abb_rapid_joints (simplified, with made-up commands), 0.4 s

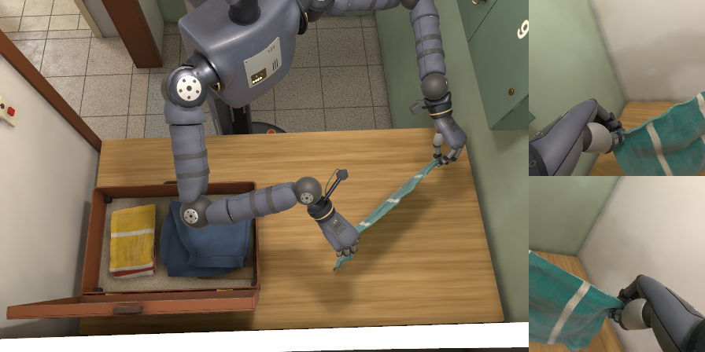R joints 50 33 -52 107 18 -76 55, 627 -124 270, 31 6 -95, 95 1 31, 0, tips 15 42 124, 21 53 126, 4 49 126, -13 47 122, -27 49 109. L joints 65 64 -75 105 44 -34 64, 623 252 268, 29 -34 -89, -95 -1 -30, 0, tips 15 -42 124, 22 -52 126, 3 -49 126, -13 -47 121, -28 -49 109. Torso joints 797. Base. Camera 662 -431 1402, -28 21 -94, 65 76 -2
T_ROB_R: MoveAbsJ [50.0,32.8,-51.9,107.3,17.5,-75.6,55.0], v10, fine, tool0;
T_ROB_R: g_MoveTo 0.0;
T_ROB_R: Set_thumb [15.4,42.2,124.3];
T_ROB_R: Set_index [21.3,53.3,126.4];
T_ROB_R: Set_middle [3.6,49.0,126.4];
T_ROB_R: Set_ring [-12.7,47.1,121.8];
T_ROB_R: Set_little [-27.3,49.0,108.7];
T_ROB_L: MoveAbsJ [65.3,64.2,-75.1,104.9,44.2,-34.2,63.7], v10, fine, tool0;
T_ROB_L: g_MoveTo 0.0;
T_ROB_L: Set_thumb [15.0,-42.3,124.5];
T_ROB_L: Set_index [21.6,-52.2,125.8];
T_ROB_L: Set_middle [2.6,-49.1,125.9];
T_ROB_L: Set_ring [-12.7,-47.0,121.5];
T_ROB_L: Set_little [-27.7,-48.8,109.3];
Set_torso [797.2];
Set_base [0.0,0.0,0.0];

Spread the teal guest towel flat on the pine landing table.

T_ROB_R: MoveAbsJ [55.9,29.1,-50.5,98.8,21.2,-74.5,50.4], v150, fine, tool0;
T_ROB_R: Set_thumb [21.7,85.4,96.5];
T_ROB_R: Set_index [18.9,26.6,112.2];
T_ROB_R: Set_middle [5.6,33.7,117.7];
T_ROB_R: Set_little [-27.1,48.9,108.7];
T_ROB_L: MoveAbsJ [71.2,59.4,-75.2,96.9,53.6,-36.0,55.0], v150, fine, tool0;
T_ROB_L: Set_thumb [22.1,-86.5,95.8];
T_ROB_L: Set_index [18.5,-26.7,112.0];
T_ROB_L: Set_middle [5.7,-35.1,117.2];
T_ROB_L: Set_little [-28.0,-48.8,109.2];
